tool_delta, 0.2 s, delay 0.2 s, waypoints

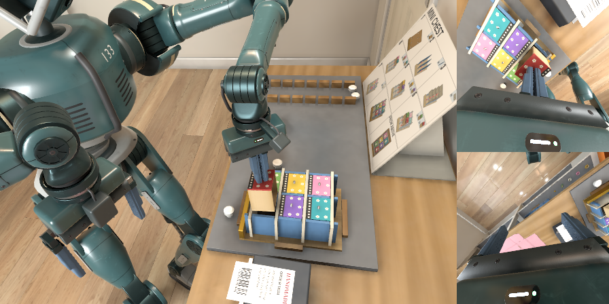R -236 449 312, 0 100 0, 60 0 80, 110. L 4 536 500, 6 100 -7, -95 4 -31, 3. Base. Camera 706, -8 68 73, 99 11 0

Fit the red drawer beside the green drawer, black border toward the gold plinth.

R500500500 L502499504500500500497 B500500500
